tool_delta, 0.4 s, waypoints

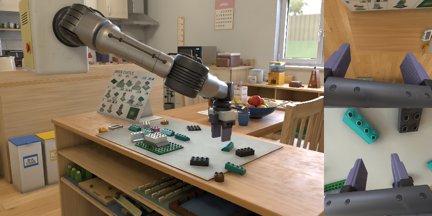R 222 339 1127, 0 100 1, 48 1 -88, 46. L -346 80 1808, 0 100 0, 50 0 -87, 94. Base. Camera 413, 0 20 98, 100 1 0

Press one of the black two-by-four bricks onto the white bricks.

R559558517500500508500 L500500500 B500500500
